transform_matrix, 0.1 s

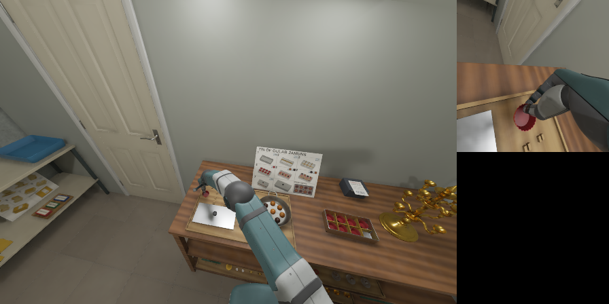R 598 481 62, -9 -8 -99, 75 64 -12, 0, tips 15 39 124, 17 52 126, 6 44 73. Base. Camera 24 192 890, 76 16 -63, 21 -98 0
matrix: -0.649 0.755 -0.091 0.598 0.760 0.645 -0.078 0.481 0.000 -0.120 -0.993 0.062; gripper: 0.000; thumb: 0.015 0.039 0.124; index: 0.017 0.052 0.126; middle: 0.006 0.044 0.073
base: 0.000 0.000 0.000

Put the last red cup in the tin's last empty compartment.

matrix: -0.623 0.778 -0.087 0.597 0.783 0.619 -0.065 0.450 0.004 -0.108 -0.994 0.105; thumb: 0.016 0.045 0.122; index: 0.017 0.046 0.124; middle: 0.007 0.044 0.070
